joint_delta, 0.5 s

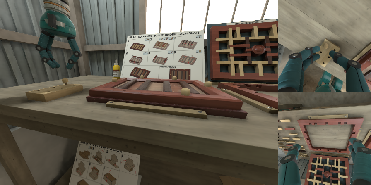R joints 126 117 -60 134 107 -102 -42, 370 -371 203, 29 -17 -94, 2 99 -17, 126, tips 0 -75 146, 12 74 147, -12 74 147. L joints 113 97 -72 114 -77 99 -17, 442 365 95, -6 12 -99, 48 -86 -14, 24, tips 0 21 146, 12 -20 146, -12 -20 147. Torso joints 350. Base. Head 14 17. Camera 181 23 96, 93 23 -30, 25 -97 0

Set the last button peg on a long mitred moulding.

Ri500500500m500500500 L494499497502496493500501t500500500i500500500m500500500
